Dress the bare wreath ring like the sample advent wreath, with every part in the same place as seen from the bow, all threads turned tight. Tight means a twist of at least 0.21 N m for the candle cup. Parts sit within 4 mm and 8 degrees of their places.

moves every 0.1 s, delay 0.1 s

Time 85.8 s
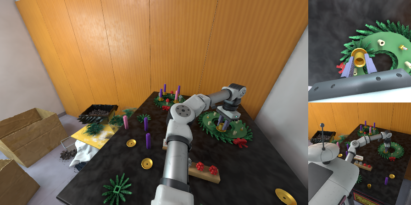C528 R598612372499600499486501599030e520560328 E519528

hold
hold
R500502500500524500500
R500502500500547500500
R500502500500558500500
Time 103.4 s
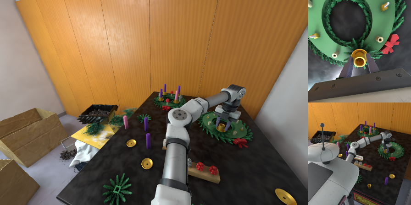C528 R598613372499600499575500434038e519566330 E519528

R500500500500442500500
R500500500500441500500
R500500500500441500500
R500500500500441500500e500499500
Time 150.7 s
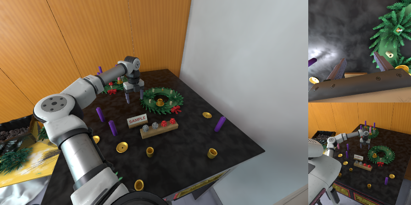C538 R464606383496600497584505554074e429555305 E482538

R468500454500503499500
R468500453499503499500
R468500453499503499500
R468501453500503499500
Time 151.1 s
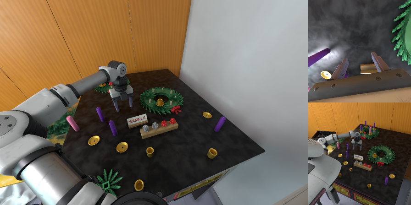C538 R451606364497600498586503551070e415554286 E482538

R467501454
R467500454500502500500
R468500454500503499500
R469500454500503499500e489510447
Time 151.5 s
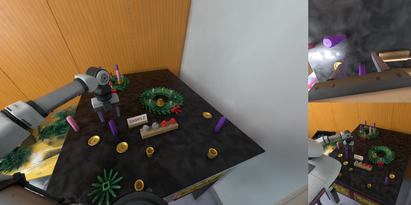C538 R438605345498600499588502548070e407555265 E482538

R469501455
R470504457499502500500
R476508466500502500500
R484511477500502499500
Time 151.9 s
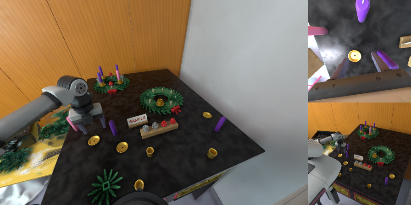C538 R425607325499600500590501545070e403560239 E482538

R492508489
hold
hold
R500500500
R500502500
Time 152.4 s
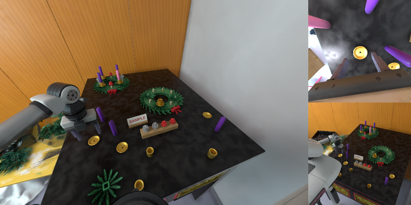C538 R423609323500600500590500544070e403561235 E482538

R501511500
R502521500
R501526500
R500524499
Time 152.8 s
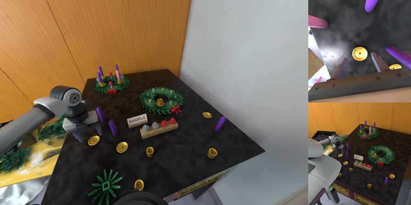C538 R423613323500600500590500544070e403563235 E482538

R500514500
R500505500
hold
R500500500500500499477
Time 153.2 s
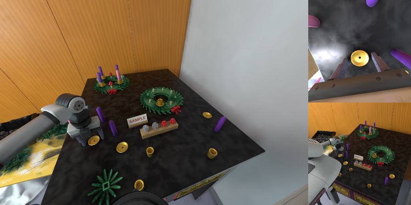C538 R423620322500600500590500544070e402566235 E482538

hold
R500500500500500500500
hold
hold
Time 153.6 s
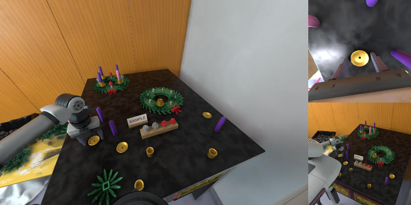C538 R423620322501600500590499544058e402566235 E482538

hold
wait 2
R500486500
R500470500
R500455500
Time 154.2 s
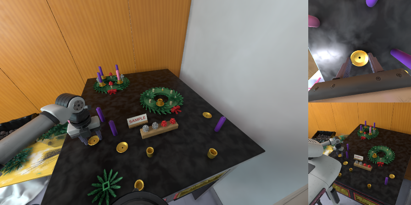C538 R423618322501600500590500544050e402566235 E482538

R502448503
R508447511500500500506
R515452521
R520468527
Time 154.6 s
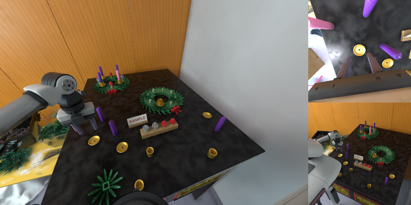C538 R425595325500600500590500544047e405553241 E482538

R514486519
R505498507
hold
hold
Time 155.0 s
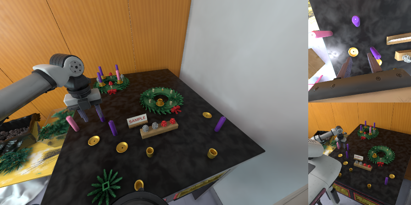C538 R430589331500600499590500544046e406550247 E482538

hold
R496511495500500500523
R492523488
R488534482
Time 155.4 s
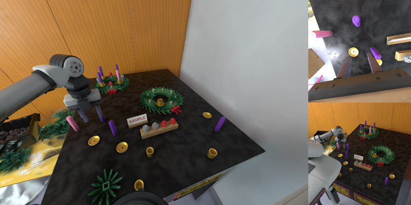C538 R429591331500600500590500544046e406550246 E482538

R487539481
R489536484
R492527489
R496515494
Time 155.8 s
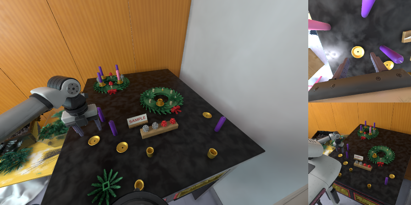C538 R424607323500600500590500544069e403560236 E482538

hold
hold
hold
hold
R499510500
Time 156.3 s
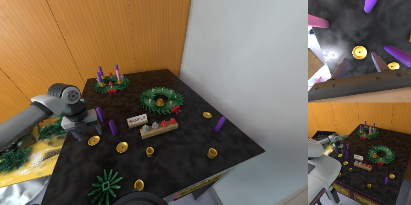C538 R423609322500600500590500544069e403561235 E482538

R499520500
R500525500
R500523500
R500514500
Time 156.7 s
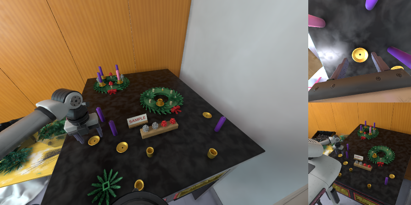C538 R423617322501600500590500544069e402564235 E482538

R500505500
hold
R500500500500500500477
hold
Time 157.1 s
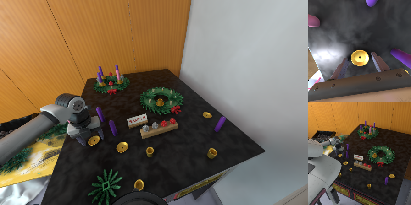C538 R423619322500600500590500544069e402565235 E482538

hold
hold
hold
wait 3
R500486500
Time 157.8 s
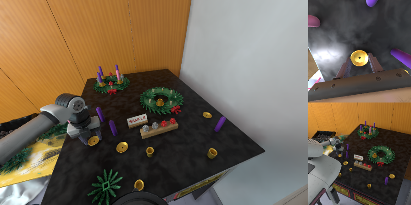C538 R423620322500600500590500544050e402565235 E482538

R500470500
R501455501
R502448502
R508446511
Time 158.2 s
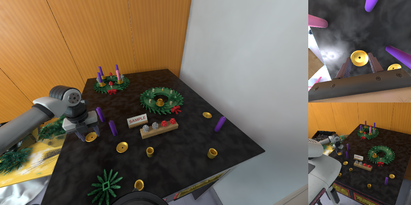C538 R423609322500600500590500544050e403560235 E482538

R514451520
R523466533
R529480542
R532492547
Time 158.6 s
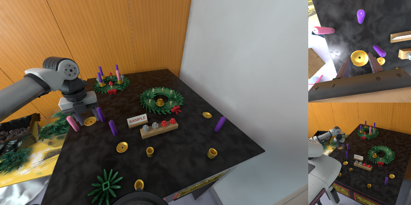C538 R430589332500600499590500544050e407547250 E482538

R533497548e510495553
R533500548
R533500548501500499500
R533500548
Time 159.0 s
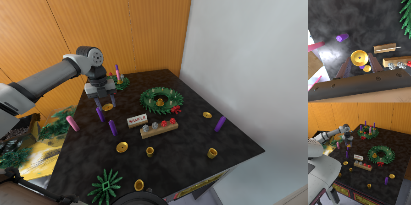C538 R442587350500600499590500544050e411545267 E482538

R533500548
R533500548
R532500548
R532499548
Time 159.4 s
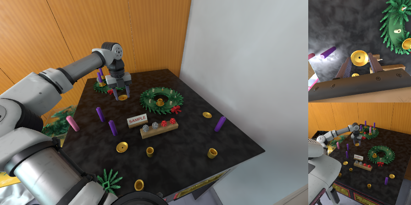C538 R456587369501600499590500544050e421545288 E482538

R532499548
R533500548
R533501548
R532504548
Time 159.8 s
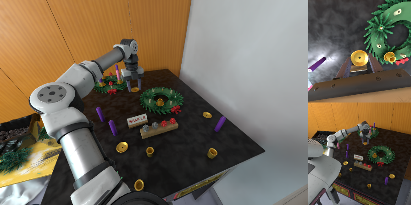C538 R471587392501600499590500544050e441547312 E482538

R530510546
R526524539
R520536530
R510540519
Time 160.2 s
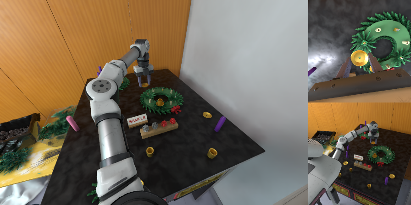C538 R482591407501600499590500544050e457551323 E482538

R504533509
R500519502
R500506500
hold
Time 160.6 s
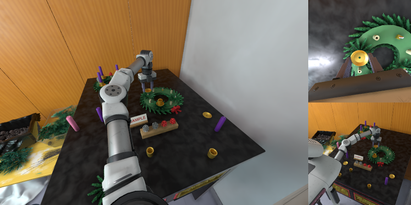C538 R485605412500600499590500544050e460558326 E482538

R500500500
R500501500
R499506500
R499511499
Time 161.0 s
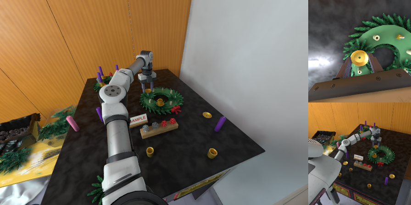C538 R485605412500600500590500544050e460558326 E482538

R499513499499500501500
R500511500
R500509500500500500500
R500508500
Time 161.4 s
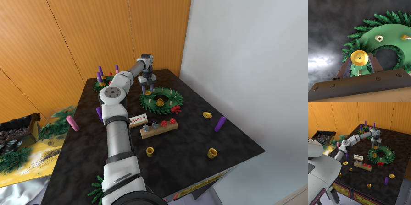C538 R485610412499600499590501544050e459561327 E482538

R499505500
hold
hold
R500501500500500500511
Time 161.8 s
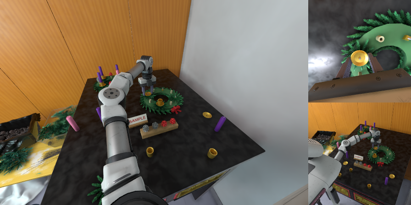C538 R485611412500600499590501544050e458561327 E482538

hold
hold
hold
hold
hold
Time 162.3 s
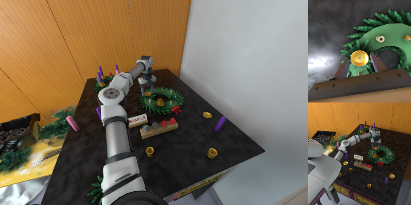C538 R485612412500600499590501544061e458561327 E482538

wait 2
R500487500
R500473497500500500509
R498460489
R495458479
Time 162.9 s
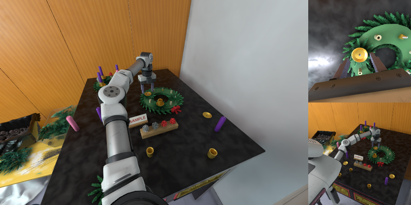C538 R485605411500600499590501544061e459559326 E482538

R490466466
R488478455
R486490449500501500500
R487497447
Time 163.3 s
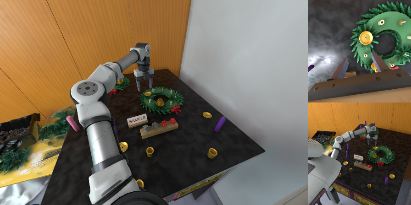C538 R480592394500600500590500543070e442548313 E482538

R487500446
R487500446499500500500
R486501446
R486501447499501500500e469499460
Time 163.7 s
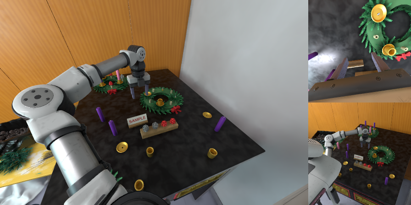C538 R475592374499600500590501543070e430545300 E482538

R486501446e468513464
R486500446e470515463
R486500447e474510459
R486500446
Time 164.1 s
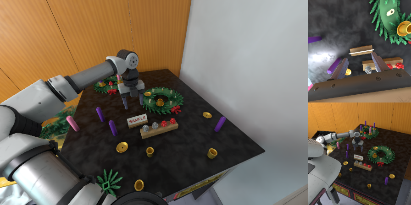C538 R470592352499600500591501542070e417548284 E482538

R486501446
R486501447499501500500
R487505448e487503448
R487512449e490506448
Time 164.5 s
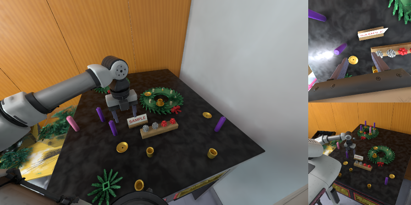C538 R464592331499600500591501542070e409549265 E482538

R489525458e490515455
R492536469
R495537482
R498530492
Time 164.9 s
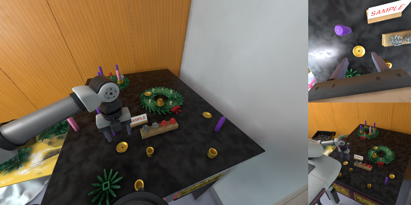C538 R460604314500600500591500541070e404556244 E482538

R500517498
R500506500
hold
hold
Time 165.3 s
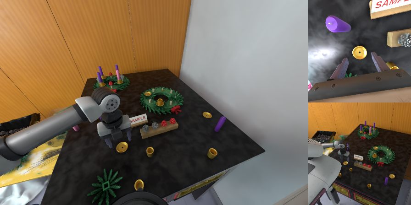C538 R460609314500600499591501541070e403558244 E482538

R500500500
R500502500
R500511500500500499500
R500520500
R500525500
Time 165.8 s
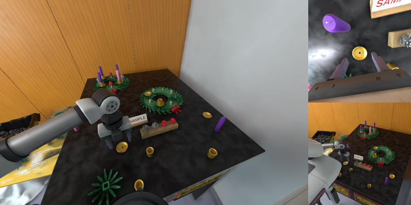C538 R460613314501600499591500541070e403560244 E482538

R500523500
R500514500
hold
hold
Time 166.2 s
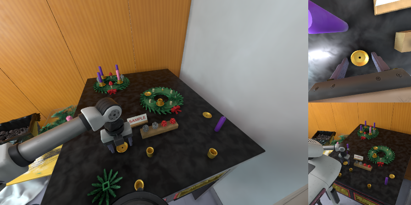C538 R460619313501600499591500541070e402563244 E482538

R500500500500500500477
hold
hold
hold
hold
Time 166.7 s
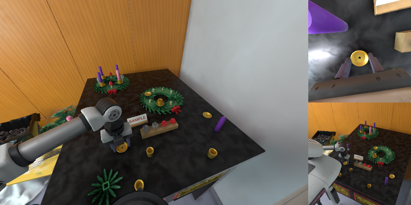C538 R460619313501600499591500541051e402563244 E482538

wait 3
R500487500
R501472501
R503457504
R508452509
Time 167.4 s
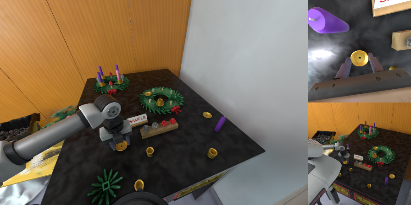C538 R460614314501600499591500541051e403561244 E482538

R517457520
R526467531
R532481539
R535492542e517486556
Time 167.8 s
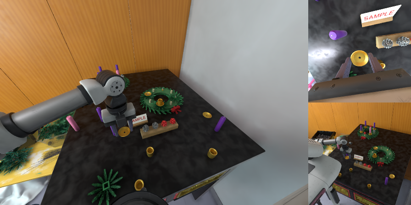C538 R466597321501600499591500541051e407550255 E482538

R536498544501500499500e516501560
R536500545e518509561
R536501544e523506557
R536500544
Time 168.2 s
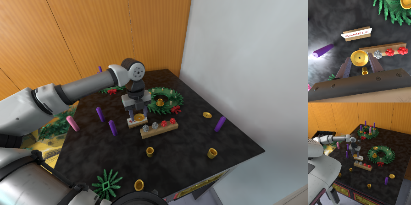C538 R480595339501600499591500541051e414548279 E482538

R536500544
R536500544
R536500544
R536500544
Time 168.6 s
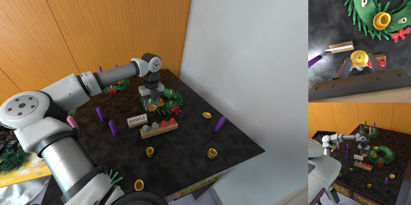C538 R497595359501600498591500541051e431547303 E482538

R536500544
R536500544
R535500544
R535500544
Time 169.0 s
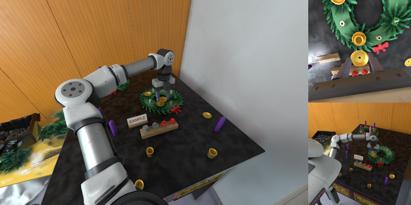C538 R510595375501600498591500541051e445547314 E482538

R535501544
R535503544
R534510542
R530517538
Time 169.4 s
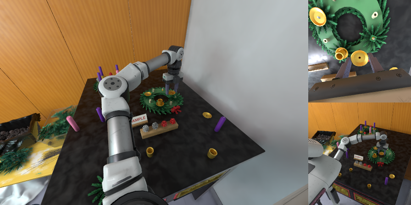C538 R527595395501600498591500541051e473552328 E482538

R520523527
R510525515
R503517506500500499500
R500507502
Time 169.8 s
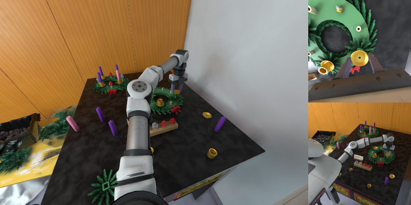C538 R535603404500600499591500541051e483557331 E482538

R499501501500500500500
hold
R499501500
R499506499
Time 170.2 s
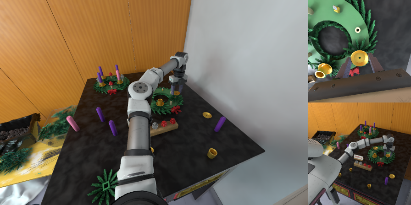C538 R535605405501600499591500541051e483558332 E482538

R498512499500500501500
R498514500
R500511500
R501509500
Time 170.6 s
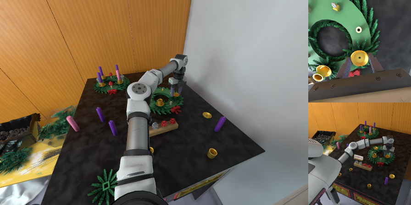C538 R534609404500600499591501541051e482560332 E482538

R500508500
R500505500
R500502500
hold
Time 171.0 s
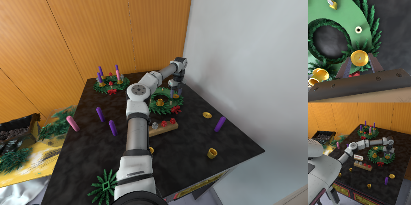C538 R534612404500600499591501541051e481561332 E482538

hold
hold
R500501500500500500510
hold
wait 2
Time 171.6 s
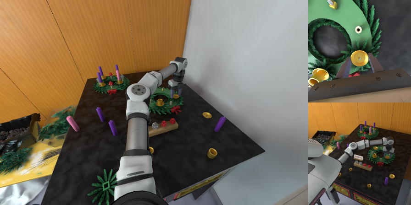C538 R534612404500600499591501541051e481561332 E482538

R500500500
hold
hold
hold
R501487496500500500489
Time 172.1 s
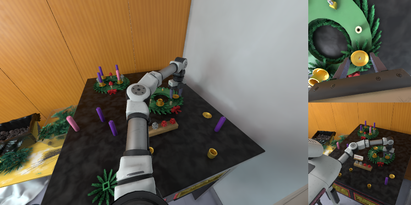C538 R534612404500600499591501541061e481561332 E482538

R503476489
R507474472
R511483456
R513491446
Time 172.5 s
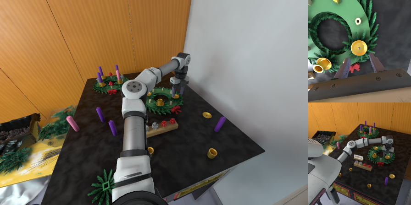C538 R537603394500600499591501541050e475554329 E482538

R514497443499499500500e475483488
R515500443e479486489
R515501443e482499494
R515501443e485504497
